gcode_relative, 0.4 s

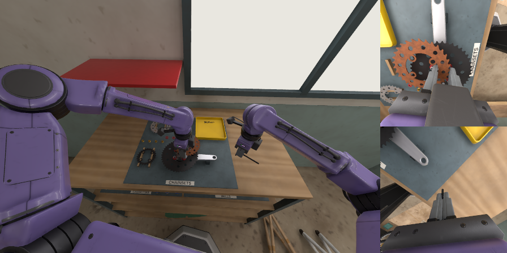R 470 -129 124, 0 0 -100, 89 -45 0, 4. L 441 117 94, -1 0 -100, -100 4 1, 29. Base. Head 13 46. Camera 129 18 599, 68 15 -72, 22 -98 0

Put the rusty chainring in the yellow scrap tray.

T1 G91 G1 X0.0 Y0.0 Z0.0 A0.0 B0.0 C0.0 S0.0
T2 G91 G1 X86.8 Y-27.0 Z-9.5 A-0.2 B0.1 C-13.5 S0.0
